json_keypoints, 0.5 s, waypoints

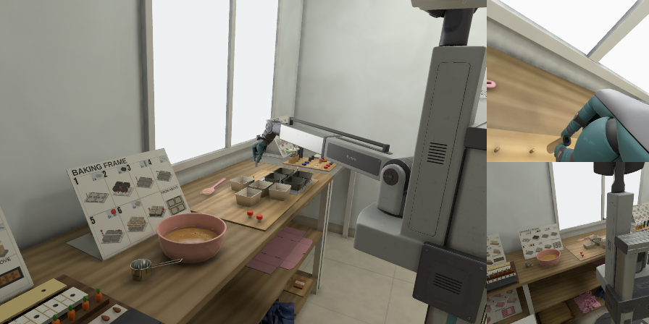R 895 -230 115, 0 0 -100, 97 -24 0, 0, tips 15 37 122, 16 60 122, 7 33 77, -8 29 70, -16 30 61. Base. Camera -259 1168 570, 65 -72 -25, -74 -68 4
{"arm": {"points": [894.4, -229.4, 235.2, 885.0, -227.2, 115.2, 904.4, -232.1, 115.2], "thumb": [15.3, 36.7, 121.8], "index": [16.3, 60.2, 121.9], "middle": [6.7, 33.0, 77.5], "ring": [-7.9, 29.0, 70.2], "little": [-16.3, 29.6, 60.9]}, "base": [0.0, 0.0, 0.000]}

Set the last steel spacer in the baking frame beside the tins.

{"arm": {"points": [825.1, -320.2, 254.6, 815.4, -319.6, 134.6, 835.4, -319.9, 134.7], "thumb": [16.3, 44.8, 119.0], "index": [17.4, 53.1, 120.4], "middle": [6.7, 31.6, 70.9], "ring": [-7.7, 27.8, 64.2], "little": [-16.3, 30.6, 58.4]}}
